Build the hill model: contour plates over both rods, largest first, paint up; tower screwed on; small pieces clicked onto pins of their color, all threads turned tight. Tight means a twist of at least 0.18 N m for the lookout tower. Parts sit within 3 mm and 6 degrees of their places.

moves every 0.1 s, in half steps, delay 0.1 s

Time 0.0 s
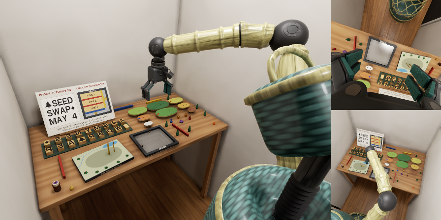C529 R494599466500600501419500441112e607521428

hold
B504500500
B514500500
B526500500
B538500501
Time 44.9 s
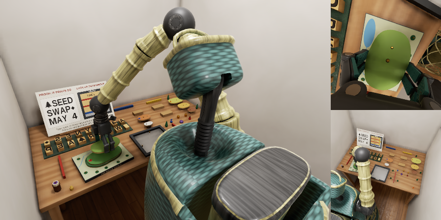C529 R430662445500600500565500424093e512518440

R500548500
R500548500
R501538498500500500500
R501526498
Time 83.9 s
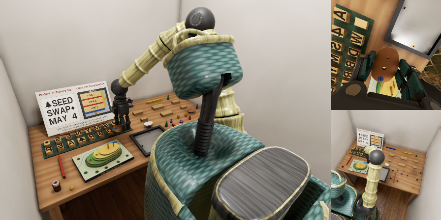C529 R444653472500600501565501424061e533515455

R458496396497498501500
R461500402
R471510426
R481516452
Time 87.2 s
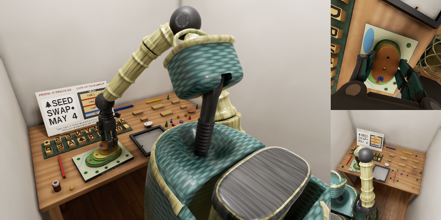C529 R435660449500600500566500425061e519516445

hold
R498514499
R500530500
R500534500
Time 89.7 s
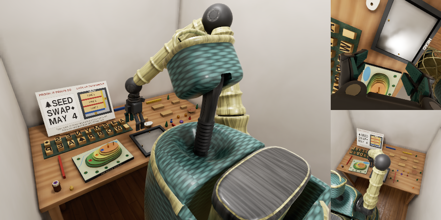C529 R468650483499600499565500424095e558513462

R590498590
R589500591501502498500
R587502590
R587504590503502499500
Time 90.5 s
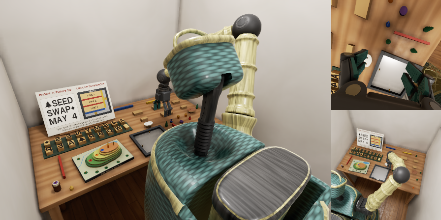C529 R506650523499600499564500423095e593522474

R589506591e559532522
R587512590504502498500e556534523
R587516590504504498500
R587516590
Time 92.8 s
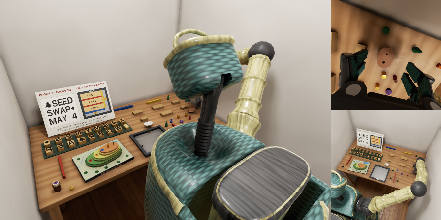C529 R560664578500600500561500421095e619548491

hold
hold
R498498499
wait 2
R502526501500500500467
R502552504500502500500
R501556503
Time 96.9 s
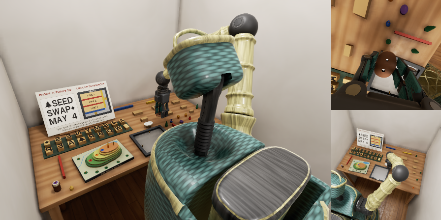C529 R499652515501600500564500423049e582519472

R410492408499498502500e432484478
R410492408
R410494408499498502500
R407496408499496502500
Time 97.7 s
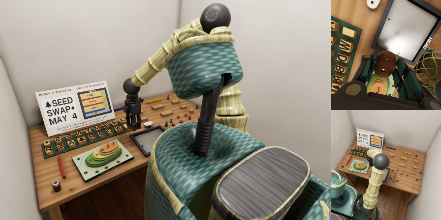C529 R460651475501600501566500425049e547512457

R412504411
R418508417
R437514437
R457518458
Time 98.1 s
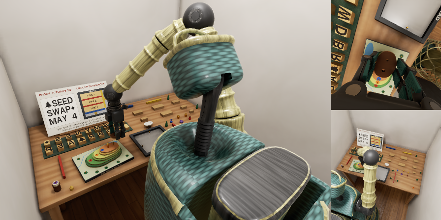C529 R441652455501600501567500426049e529513448

R477516480
R491512495
R498508499
R500504500
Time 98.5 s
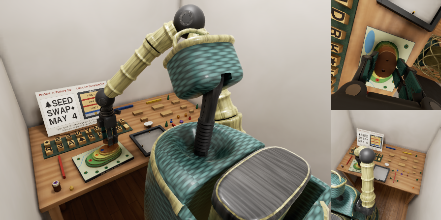C529 R436656450500600500567500426049e522515446

hold
hold
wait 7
R500502500
hold
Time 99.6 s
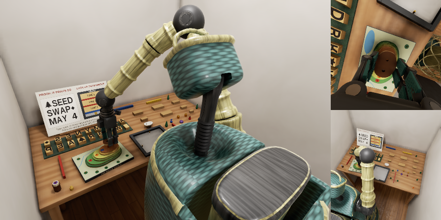C529 R436657450500600500567500426049e522515446

hold
hold
R500500500500498500500
R502504501
R502506501
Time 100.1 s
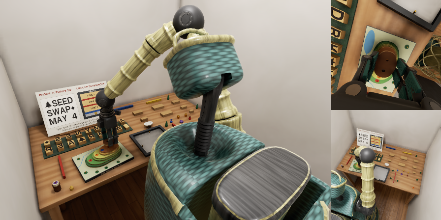C529 R436657450500600500568500426049e522515447

R500508500
R500508500
R500508500
R500506500
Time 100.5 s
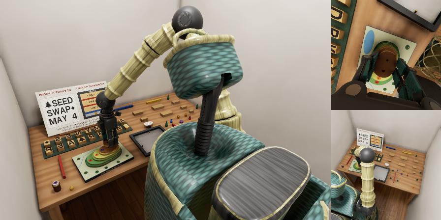C529 R436659450500600500568500427049e521516447

R500506500
R500506500
hold
hold
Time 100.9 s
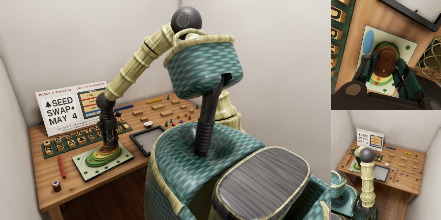C529 R436660450500600500568500427049e520516447

hold
R500510500
R501522498
R499524497
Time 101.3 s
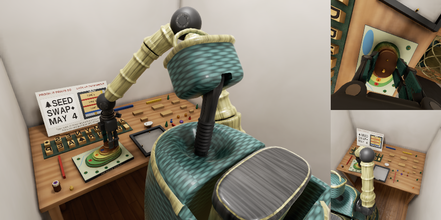C529 R436662450500600500568500427049e519517447

R498518499
hold
hold
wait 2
R500502500500500500513
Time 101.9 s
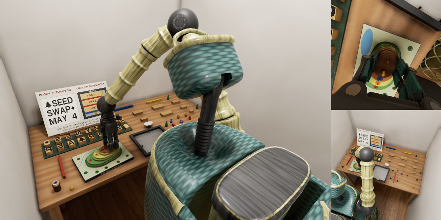C529 R436664450500600500568500426049e517518447

hold
hold
hold
R502482501
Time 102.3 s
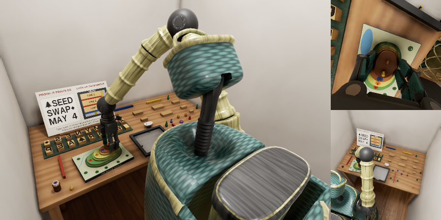C529 R436665450500600500568500427062e517518447

R502450504
R516432525500500500524
R537436560500502500500
R554456588
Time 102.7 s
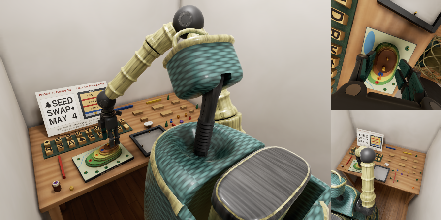C529 R438654454500600500568500426074e529514449

R562482602498504499500
R565500608500506500500
R567508609501506498500
R566512606501504498500
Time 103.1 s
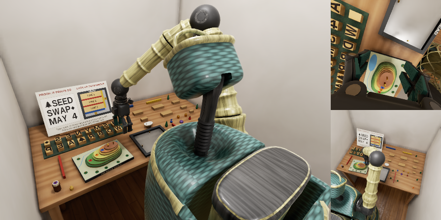C529 R452650476499600500565500424086e544515461

R565514608501504498500
R565516608501506498500
R565520608502506501500
R564524603502504501500
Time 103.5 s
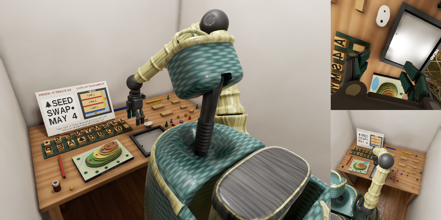C529 R466654500500600499562499422086e555519472

R561526599501504498500
R550530583
R534534558503502499500
R519530531e504518521
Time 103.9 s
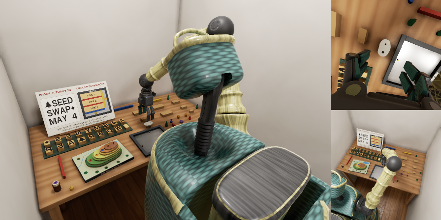C529 R478659519500600499560499420086e562525480

R506520510
R501512503
R498506499
hold
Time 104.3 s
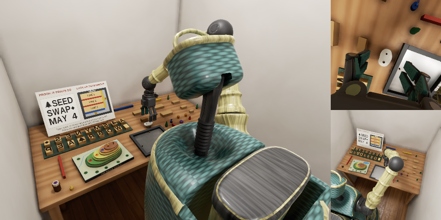C529 R480664522500600500560500420086e562527482

hold
R500500500
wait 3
R500526500500500500466
R501552503500498500500
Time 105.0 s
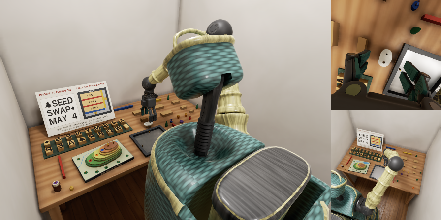C529 R480664522500600500560500420086e560528483

R501554503
R500536500
R500516496
R499504497
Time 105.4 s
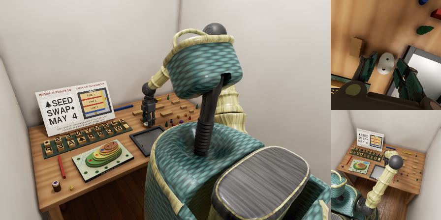C529 R480674523500600500561500421052e557531486

hold
R500500500500500500474
hold
hold
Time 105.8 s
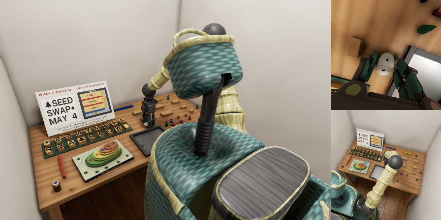C529 R480675522500600500561500421044e556531486

hold
R500496500
R500484500
R500468500
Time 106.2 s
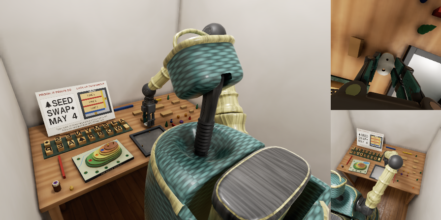C529 R480674523500600500561500421039e557531486

R500460500
R498460499
R498476499
hold
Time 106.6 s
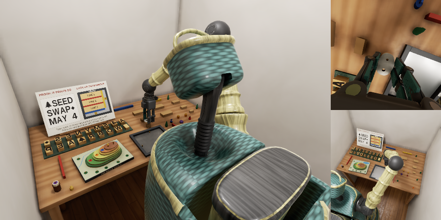C529 R480666523500600500561500421039e561528483

hold
R500500500
hold
R492494486
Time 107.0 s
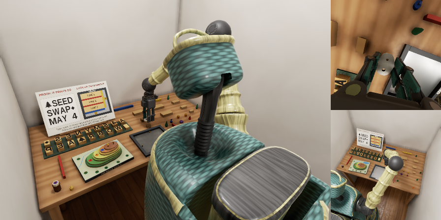C529 R480666523500600500561500421039e561528483

R478488462
R462480437500498500500
R450472417
R444468408500496500500
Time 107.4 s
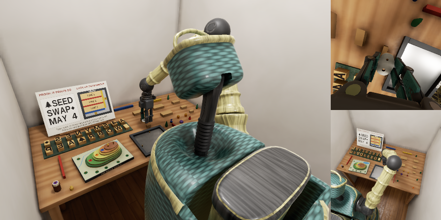C529 R474663513500600500561500421039e555523476

R441470405
R439472404498496499500
R440476402498496499500
R441480400497496501500
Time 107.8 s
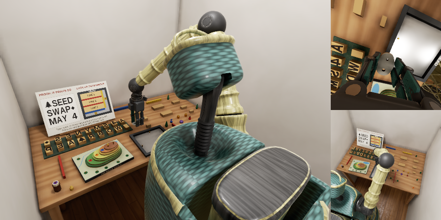C529 R461657492501600501564500423039e545517465

R440480402499496502500
R439482401499496502500
R438486398e455492461
R439492404498496499500
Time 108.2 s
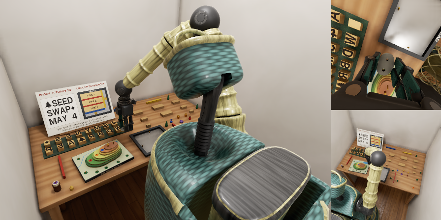C529 R448653470500600501566500425039e535514455

R444496411
R454502426499498502500
R468512447
R481518469
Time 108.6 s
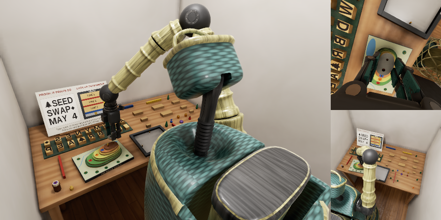C529 R437653452500600501567500426039e525514447

R492516489
R498510499
R500506500
hold
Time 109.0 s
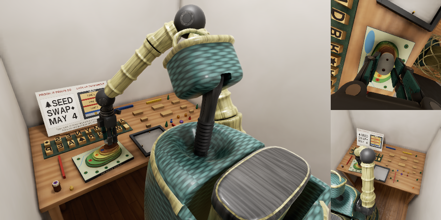C529 R436656450500600500567500426039e523515447

hold
R500500500
hold
hold
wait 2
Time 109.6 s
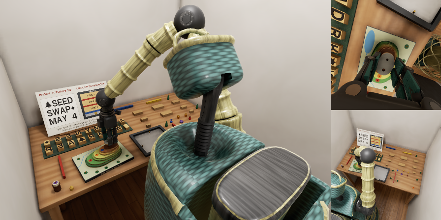C529 R436656450500600500567500426039e523515447

hold
R500500500
R502502501500498500500
R502504501
R500506500
R498508499
R500508500
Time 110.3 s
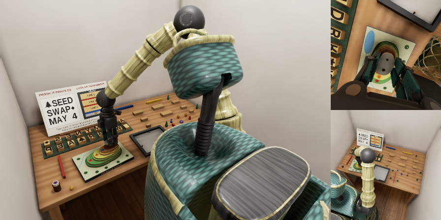C529 R436657450500600500568500426039e522515447

R500506500
R501506498
hold
R500502500
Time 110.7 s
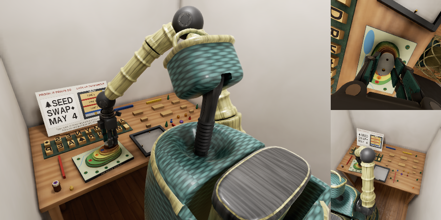C529 R436659450500600500568500426039e521516447

hold
hold
hold
R500510500
R500520500
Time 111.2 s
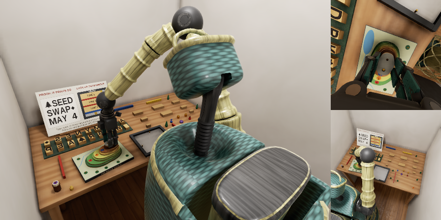C529 R436660450500600500568500426039e521516447

R500516500
hold
R501500498
hold
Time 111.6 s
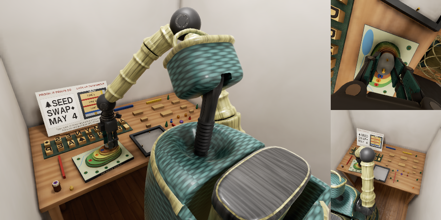C529 R436662450500600500568500426039e519517447

hold
hold
R500500500500500500513
hold
hold
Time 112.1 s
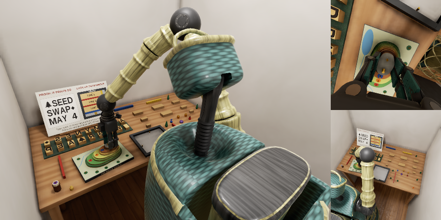C529 R436662450500600500568500426046e519517447

hold
R500486500
R500462500
R500440500500500500496
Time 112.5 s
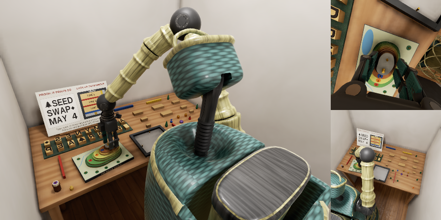C529 R436660450500600500568500426053e522516447

R500430500
R498432499
R498444499
R500464500
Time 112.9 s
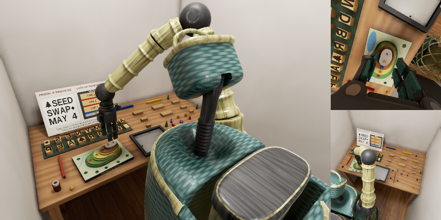C529 R436645450500600500568500426048e530511445

hold
hold
hold
hold
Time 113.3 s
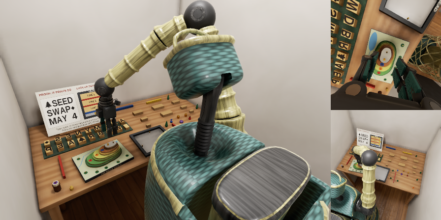C529 R436642450500600500568500426048e531511445

R499500497
R496502495498496499500
R490504490499490497500
R485508482500484496500e481512510
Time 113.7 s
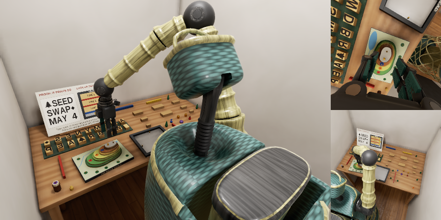C529 R435643449501600500570499429048e530512446

R477512471500478496500e473518515
R471514465500472496500e468524521
R465516460500466496500e461528524
R460516452499460493500e453534526
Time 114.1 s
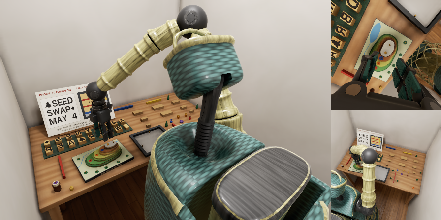C529 R429646442505600501583497445048e523517450

R455516445499456493500e449540529
R451514440498454495500e447546532
R451514436498452496500e446550531
R451512433497452498500e444554530
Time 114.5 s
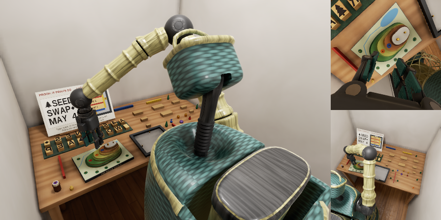C529 R419649429509600502597492476048e511526456

R447506431497452498500e444558530
R447502431497452501500e444560530
R449500432496452502500e447562530
R450494435496454502500e449564526
